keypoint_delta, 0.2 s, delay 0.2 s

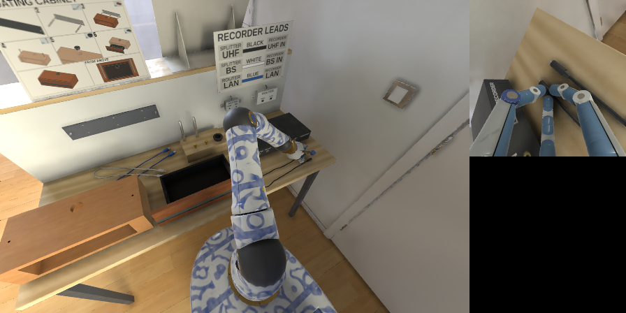R 355 724 656, 60 71 38, -60 71 -37, 9, tips 0 -12 146, 11 6 147, -12 7 147. Base. Camera 1523, 0 75 66, 100 0 0

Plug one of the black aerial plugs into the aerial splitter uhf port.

R500500500495505497505494503t500508500i498499499m502499500
